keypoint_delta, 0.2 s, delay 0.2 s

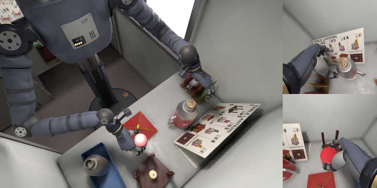R -22 815 156, 55 82 14, 25 -1 -97, 58, tips 15 7 124, 24 79 125, 6 80 125, -10 42 56, -22 41 51. L 254 730 365, -5 98 -19, -89 4 45, 85, tips 15 4 124, 21 -96 125, 4 -97 125, -12 -97 122, -27 -95 107. Base. Camera 1064, -2 89 45, 100 2 0

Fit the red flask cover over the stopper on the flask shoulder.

R572445541491499497497500531t501521498i499490499m500488498r499501499l500501499 L525498557504493440513490492t500500500i500500500m500500500r500500500l500498499 B500500500
